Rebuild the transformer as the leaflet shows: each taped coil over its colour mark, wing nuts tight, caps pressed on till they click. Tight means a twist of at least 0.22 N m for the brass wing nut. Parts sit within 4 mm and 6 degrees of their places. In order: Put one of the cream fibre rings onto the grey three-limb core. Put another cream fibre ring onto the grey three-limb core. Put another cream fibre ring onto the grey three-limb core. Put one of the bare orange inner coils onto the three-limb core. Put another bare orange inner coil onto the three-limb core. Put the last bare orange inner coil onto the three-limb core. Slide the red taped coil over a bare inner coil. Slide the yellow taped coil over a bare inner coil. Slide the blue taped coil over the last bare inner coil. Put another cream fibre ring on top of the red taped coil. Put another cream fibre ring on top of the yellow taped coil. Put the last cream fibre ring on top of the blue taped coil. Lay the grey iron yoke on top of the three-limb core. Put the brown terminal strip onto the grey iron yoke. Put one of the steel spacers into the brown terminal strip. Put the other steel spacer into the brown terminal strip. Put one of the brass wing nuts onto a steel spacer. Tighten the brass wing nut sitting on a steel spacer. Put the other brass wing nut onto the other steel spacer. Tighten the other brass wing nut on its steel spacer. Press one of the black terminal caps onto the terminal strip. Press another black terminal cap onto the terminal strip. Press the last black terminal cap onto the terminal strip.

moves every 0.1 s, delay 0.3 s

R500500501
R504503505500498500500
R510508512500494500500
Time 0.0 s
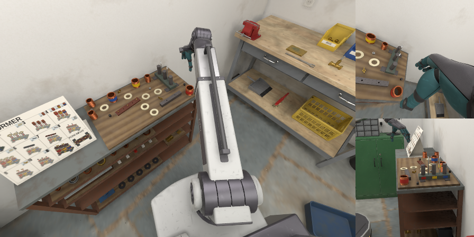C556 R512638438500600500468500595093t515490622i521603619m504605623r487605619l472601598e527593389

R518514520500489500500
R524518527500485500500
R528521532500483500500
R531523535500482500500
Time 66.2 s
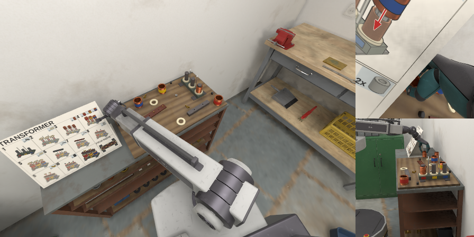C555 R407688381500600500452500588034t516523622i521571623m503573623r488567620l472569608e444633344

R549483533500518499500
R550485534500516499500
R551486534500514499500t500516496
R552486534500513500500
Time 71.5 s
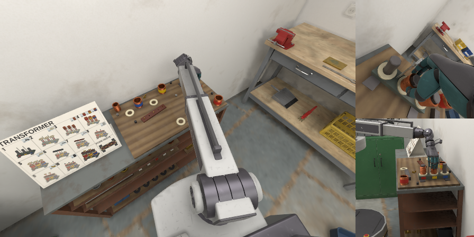C555 R524682462500600499576500565040t515520622i521574623m504576623r488570620l472572608e510629417

hold
Ri500501500
hold
hold
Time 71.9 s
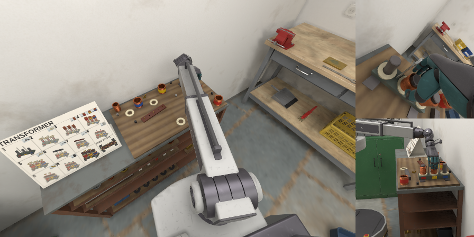C555 R524682462500600499576500565053t515513622i521581623m504582623r488581620l472583606e510629417

R500497500
R500489500
R499479500500499500500
R495467496500494500500
R488459489500487500500
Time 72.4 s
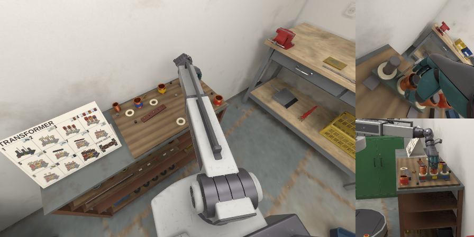C555 R524680461500600499576500565053t515513622i521581623m504582623r488582620l472583606e510627417

R476459480500484500500
R464464473500483500500
R456472470500484500500
R452479469500485500500
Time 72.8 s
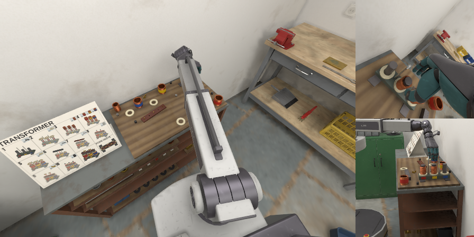C555 R518664456500600500565500576053t515513622i521581623m504582623r488582620l472583606e508613409

R449484469499487501500
R447488470499488501500
R446491472500488500500
R445494473500488501500
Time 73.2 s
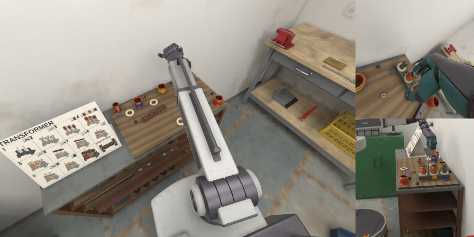C555 R497653442501600500546500589053t515513622i521581623m504582623r488582620l472583606e496605392

R443497474499488501500
R443499475499489501500
R442501477499489501500
R442503479499489501500
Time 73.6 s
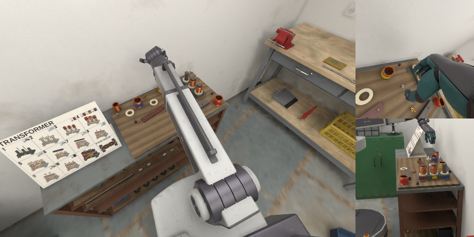C555 R473650429501600501528499596053t515513622i521581623m504582623r488582620l472583606e480602380

R442505481500489501500
R441507482500488501500
R441510484499488501500
R442513486499488501500
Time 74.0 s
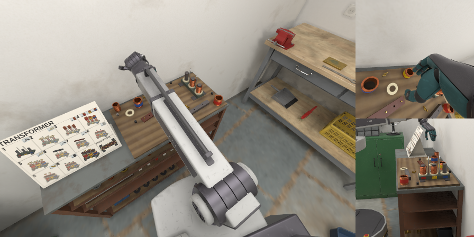C555 R448651418501600501512499599053t515513622i521581623m504582623r488582620l472583606e463603371

R442517488500487501500
R443520490500486501500
R448525492500485501500
R455529495500485501500
